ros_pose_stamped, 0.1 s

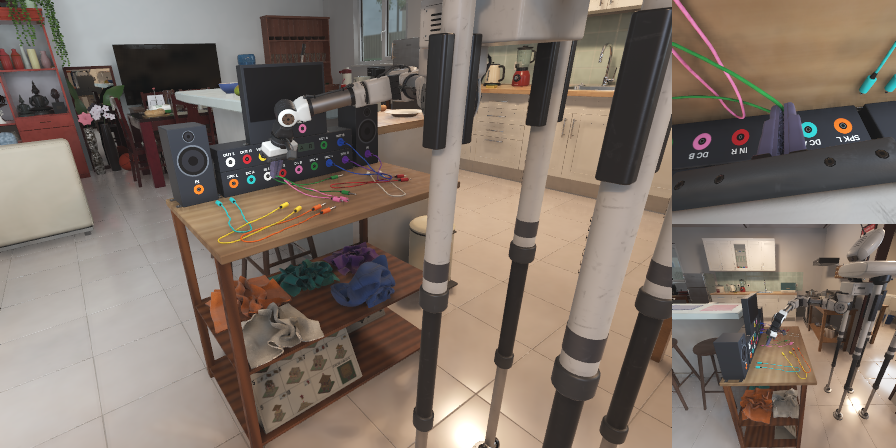R 829 150 880, 43 7 -90, -17 99 0, 3. Base. Camera -313 671 1209, 77 -51 -39, -57 -82 -5
pose: {position: {x: 0.8289, y: 0.1496, z: 0.8796}, orientation: {x: -0.082, y: 0.971, z: 0.018, w: 0.223}}
gripper: {position: 0.0032}
base: {forward: 0.0000, left: 0.0000, turn_left: 0.000}

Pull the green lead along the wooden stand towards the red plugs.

pose: {position: {x: 0.8068, y: 0.1484, z: 0.9311}, orientation: {x: -0.081, y: 0.983, z: 0.013, w: 0.163}}
gripper: {position: 0.0038}
base: {forward: 0.0002, left: 0.0000, turn_left: 0.000}
